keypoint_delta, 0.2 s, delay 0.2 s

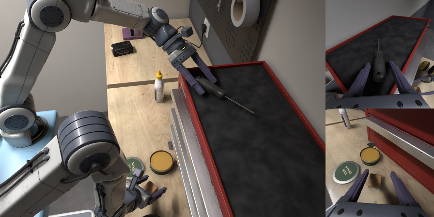R -14 832 422, 44 65 62, 82 0 -58, 65. L 142 531 593, 65 55 -53, -63 0 -77, 56. Camera 900, 1 73 68, 100 -2 0

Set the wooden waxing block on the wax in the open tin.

R495504499495498502497499505 L497488503499499500499500499
